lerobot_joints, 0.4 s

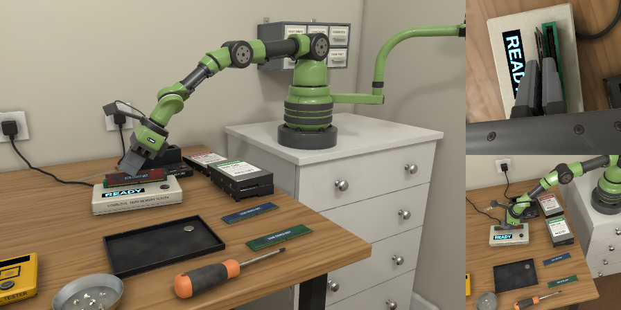R joints 38 88 37 -31 26 -151, 406 -352 79, 34 -46 -82, -80 -60 0, 4. Camera 1043 106 332, -91 -30 -29, -31 95 -1
{"j1.pos": 38.0, "j2.pos": 88.0, "j3.pos": 37.3, "j4.pos": -30.6, "j5.pos": 25.6, "j6.pos": -151.4, "grip.pos": 4}

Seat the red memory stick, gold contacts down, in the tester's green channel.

{"j1.pos": 38.9, "j2.pos": 82.8, "j3.pos": 43.3, "j4.pos": -30.0, "j5.pos": 24.3, "j6.pos": -152.0, "grip.pos": 0}
